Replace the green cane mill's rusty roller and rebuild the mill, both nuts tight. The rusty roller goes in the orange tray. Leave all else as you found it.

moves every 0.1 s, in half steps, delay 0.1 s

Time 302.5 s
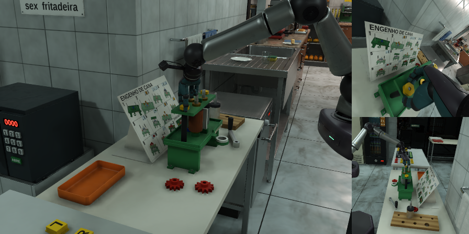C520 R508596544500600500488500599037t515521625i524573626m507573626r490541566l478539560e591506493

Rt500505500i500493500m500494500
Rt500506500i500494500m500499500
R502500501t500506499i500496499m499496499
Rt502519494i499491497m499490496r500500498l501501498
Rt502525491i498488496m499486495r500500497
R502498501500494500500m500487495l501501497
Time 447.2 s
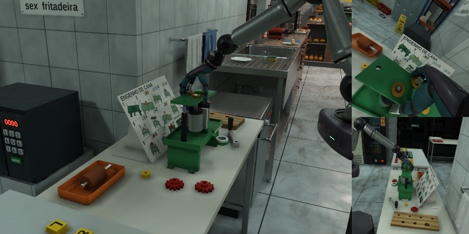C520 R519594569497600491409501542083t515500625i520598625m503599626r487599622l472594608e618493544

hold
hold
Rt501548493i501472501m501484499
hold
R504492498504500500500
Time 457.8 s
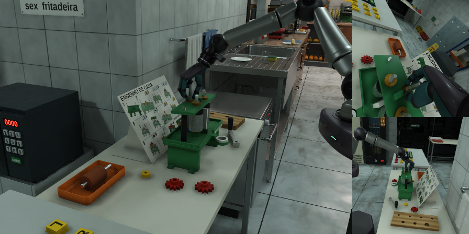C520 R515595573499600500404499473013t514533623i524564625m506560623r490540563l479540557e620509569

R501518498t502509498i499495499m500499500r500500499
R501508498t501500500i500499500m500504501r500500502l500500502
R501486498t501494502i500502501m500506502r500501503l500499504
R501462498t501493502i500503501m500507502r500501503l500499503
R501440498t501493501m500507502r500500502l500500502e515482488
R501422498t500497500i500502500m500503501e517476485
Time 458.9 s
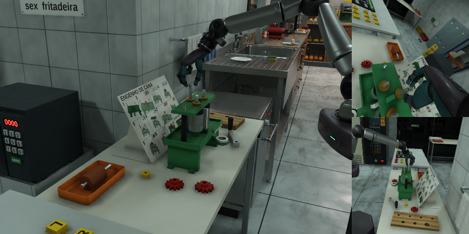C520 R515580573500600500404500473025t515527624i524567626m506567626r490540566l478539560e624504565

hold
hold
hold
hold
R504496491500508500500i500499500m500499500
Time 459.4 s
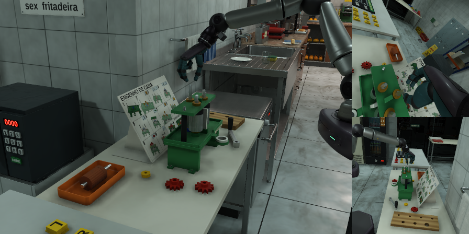C520 R515576573500600500404500473024t515527624i524567626m506567626r490540566l478539560e624503564

R505492482500516500500t500508498i500495499m500496498l501500499
R507488471500528500500t500503500i500497500m500497500l501500500
R509486463500536500500t501510497i499495498m500495498r500500499l500500499
R510490462500544500500t500498501i500500501m500500501r500500501l500500501
R514496464500546500500t500506498i500496499m500497499r500500499l500500499
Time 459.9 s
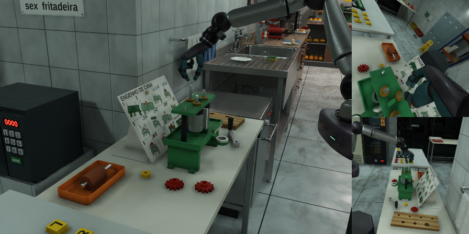C520 R516575569500600499401500487012t516535623i523562624m506562624r490540565l479539559e625498559

R514502466500548500500t499495502i501502501m500502501r500500501l500500501
R516506468500548500500t499497501
R518508469502550501500m500502501
R519510470502548501500
R518518471502548501500
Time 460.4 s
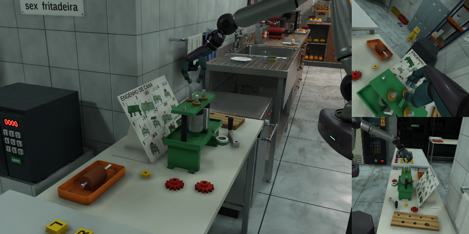C520 R519576562500600500402500522018t515531624i524563625m506564625r490540566l478539560e625489540

R515526476500544500500
R511538483500532500500
R507544493
R505550496
R504552500
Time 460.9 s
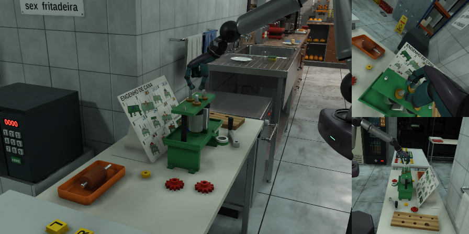C520 R520583559500600500409500541018t515531624i524564625m506564625r490540566l478539560e621487531

R503554499
R503552499
R503546499
R503536499
R502528501
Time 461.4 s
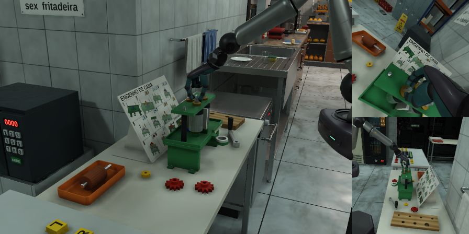C520 R520592559500600500409500541018t515531624i524564625m506564625r490540566l478539560e617489532

R502524501
R501522498
R503526499
R504528498
R506530499t501500500
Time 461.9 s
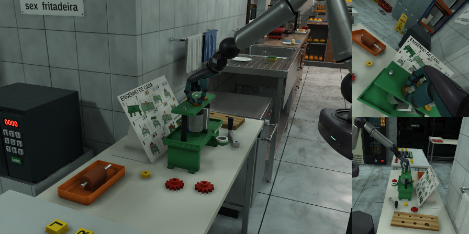C520 R520595559499600500409499541018t514529624i524564625m506562624r490540566l478539560e614490532

R506530499
Rm500502503
Rt501502500i500499500m500504503
Rt501507499i499497499m500502502r500500499l500500499
Rt502512497i499494498m500500501r500500497l501500497
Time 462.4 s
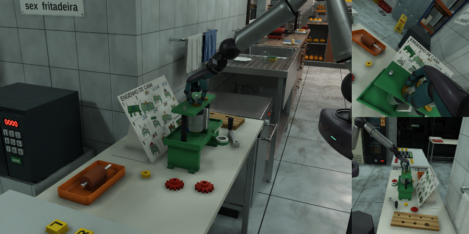C520 R520595559498600501409498541018t514529624i524563625m506561623r490540566l478539560e614490531

Rt502514496i499494498m500498500
Rt502515496r500500497l501501497
Rt502517495i499495499m500496500r500500497l501500497
Rl500500498
R504518500t502513497i499498500m500498501r499500500l501500500
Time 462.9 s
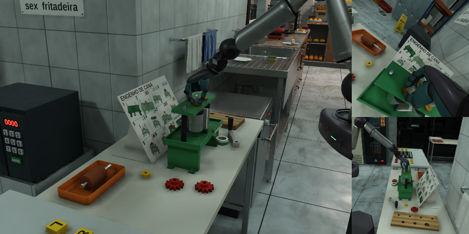C520 R520595559499600501409498541016t514530624i523559624m506562622r491540562l479540556e614490531

R506508499t501504499i500503500m500502502r500500502l500500502
R506486499t501498500i500507501m500504503r500500504l500500504
R504464500t501497500i501507501m501504503r500501503
R504442500t501496501m501504503r500500502
R502426501m500502501r500500501
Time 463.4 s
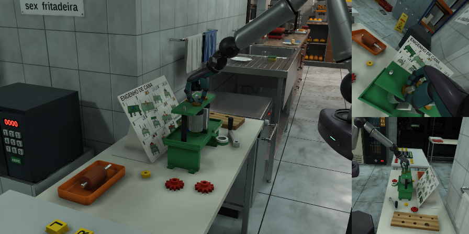C520 R520592559500600500409500541023t515528624i524566625m507566626r490540565l479540559e617489531

R503434499t500499500r500500501
R503450499m500500499
R503470499t500501500
hold
hold
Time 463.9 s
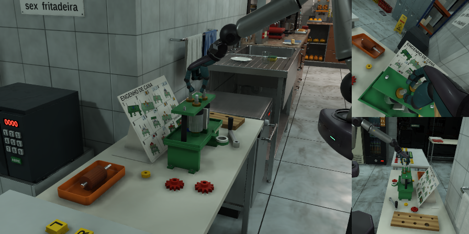C520 R520583559500600500409500541024t515527624i524566625m507567625r490540566l479540559e621487531

hold
hold
R506492502t500501500i500499500m500499500
R511482505t500509498i499496499m500496499r500500499
R521470516t500503500i500497500m500497500r499500500
R528460530t501511497i499495499m499495498r500500499l500500499
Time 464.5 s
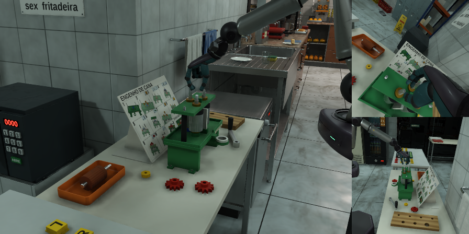C520 R521581559500600500409500541017t515532624i524564625m507564625r490540566l479540559e622487530

R534466550t500497501i500501501m500501501r500500501l500499500e535494520
R534476569i500501501m500500501
R532490583
R529500585
R521512571
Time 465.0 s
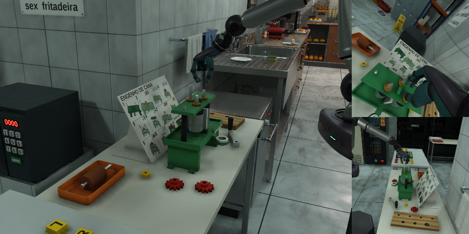C520 R527576570500600500409500541018t515530624i524564626m506563625r490540566l479539559e628486534

R515522550
R509536530
R506546513
R504550505
R503552499
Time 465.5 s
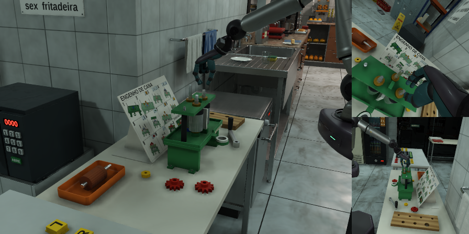C520 R529582578500600500409500541018t515530625i524564626m506563625r490540566l479539559e627488539

R503552499
R503552499
R503546499
R503536499
R503528499
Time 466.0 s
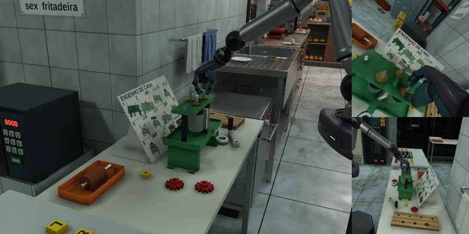C520 R529592578500600500409500541018t515530625i524564626m506563625r490540566l479539559e623490542

R503524499
R503522499
R503526499
R504528498m500502501
R504530498t500501500
